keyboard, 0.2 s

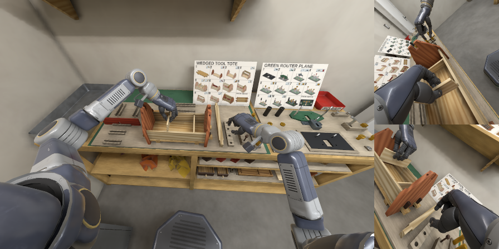R 213 463 384, -16 90 41, -39 -44 81, 11, tips 15 29 124, 15 66 125, 7 43 74, -10 40 66, -21 39 59. L -94 460 441, -4 100 2, -100 -4 2, 3, tips 15 -38 125, 24 -55 126, 6 -56 125, -10 -43 56, -22 -42 51. Base. Head 9 49. Camera 621, 0 75 66, 100 0 0

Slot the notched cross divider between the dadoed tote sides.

L> a2 f16 w1 k1 l2 x3
